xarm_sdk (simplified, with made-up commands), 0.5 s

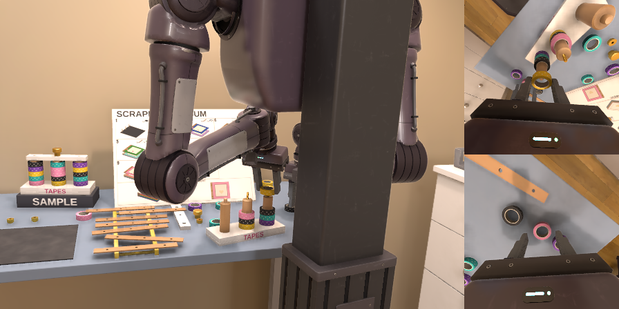R 343 -226 42, 0 0 -100, -88 -48 0, 57. L 300 -88 122, 22 -27 -94, 79 62 0, 40. Base. Camera -691 471 472, 89 -40 -23, -41 -91 4
right.set_servo_cartesian([342.7, -226.4, 41.6, 179.9, 0.2, -61.6])
right.set_gripper_position(440)
left.set_servo_cartesian([300.3, -87.5, 121.8, 179.9, 20.3, 128.2])
left.set_gripper_position(312)
base.move(0.0, 0.0, 0.0)

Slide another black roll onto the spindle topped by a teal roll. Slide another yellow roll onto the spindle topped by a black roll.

right.set_servo_cartesian([343.5, -226.7, 14.6, 180.1, 0.0, -61.4])
left.set_servo_cartesian([300.1, -87.0, 82.9, 179.9, 20.3, 128.2])
left.set_gripper_position(276)
